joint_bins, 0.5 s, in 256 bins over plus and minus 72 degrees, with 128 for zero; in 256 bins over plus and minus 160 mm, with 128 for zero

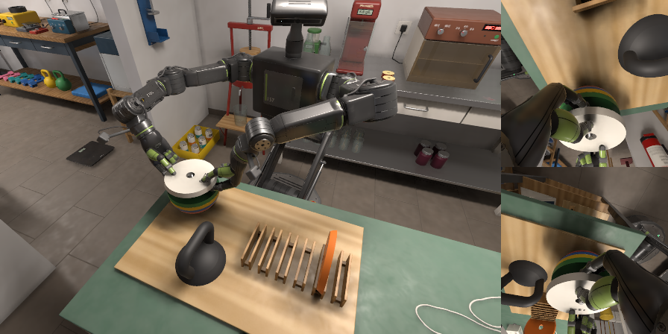R joints 92 30 -82 56 -60 81 -51, 620 -90 132, 13 95 -28, -18 -25 -95, 8, tips 17 38 123, 25 60 127, 5 63 127, -10 42 53, -22 41 51. L joints 115 28 -117 86 -54 44 -10, 592 17 131, 50 -80 -32, 27 -21 94, 8, tips 16 -38 123, 24 -60 126, 7 -62 127, -10 -43 56, -22 -42 51. Torso joints 283. Base. Camera 941 396 637, -62 -41 -67, -54 84 -1

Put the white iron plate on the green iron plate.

128 128 128 128 128 128 128 38 122 110 135 132 147 135 129 146 137 129 128 127 128 128 128 128 128 128 128 128 128 128 36 120 148 136 131 109 135 127 109 137 128 128 128 128 128 128 128 128 128 128
